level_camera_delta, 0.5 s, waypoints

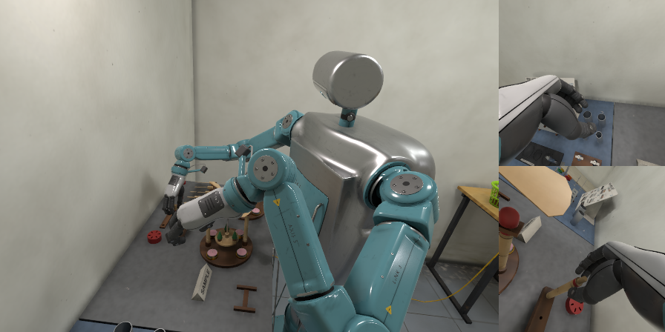R -245 618 831, 0 100 0, -34 0 -94, 29, tips 15 25 125, 22 69 126, 4 69 126. L -91 356 410, -25 88 40, 85 0 53, 31, tips 15 -23 125, 22 -69 125, 4 -70 125. Base. Camera 784, 3 44 90, 100 -7 0

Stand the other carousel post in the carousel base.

R500504501500500500487t500507500i500494500m500494500 L500500500500500500501t500501500i500499500 B500500500
